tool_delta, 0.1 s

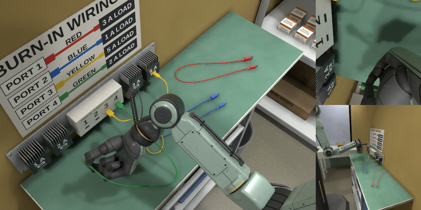R -179 813 368, -92 10 -38, 12 99 -3, 0, tips 22 45 129, 25 65 132, 8 54 75, -13 52 66. Base. Camera 928, 0 82 57, 100 0 0

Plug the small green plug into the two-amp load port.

R512506511499505509500t502511495i502488493m500501499r500500500 B500500500
